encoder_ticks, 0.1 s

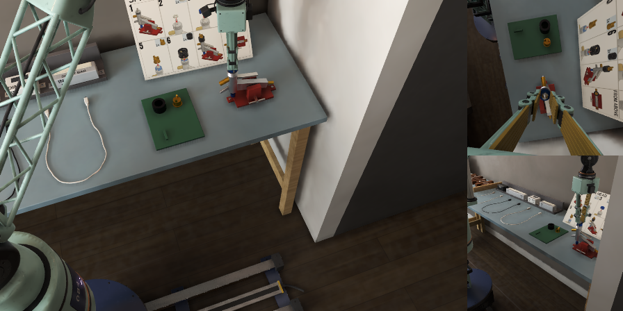R joints -34 44 82 0 55 -129, 768 502 195, 0 0 -100, 28 96 0, 26. Torso joints 156. Base. Camera 467 -473 1210, 16 52 -84, 95 -31 -1
1658,2548,2976,2046,2668,575,26,156,0,0,2048

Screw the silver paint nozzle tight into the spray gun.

1658,2548,2976,2046,2668,580,9,156,0,0,2048
